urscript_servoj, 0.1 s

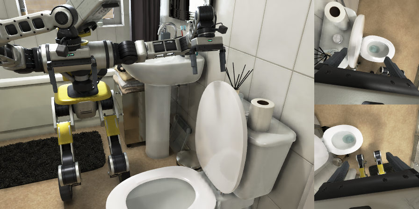R joints 117 17 -86 87 -64 102 -106, 403 -28 498, 0 0 -100, 0 -100 0, 110. L joints 134 88 -98 102 95 -103 15, 384 463 496, 38 -2 -93, 0 -100 2, 110. Torso joints 169. Camera 1162 -19 784, -85 30 -44, 33 95 0
servoj([2.0486, 0.2998, -1.5075, 1.5226, -1.1155, 1.7849, -1.8551]) # right
rq_move(0) # right
servoj([2.3379, 1.5278, -1.7111, 1.7774, 1.6547, -1.7975, 0.2647]) # left
rq_move(0) # left
set_torso([0.169])

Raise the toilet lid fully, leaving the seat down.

halt
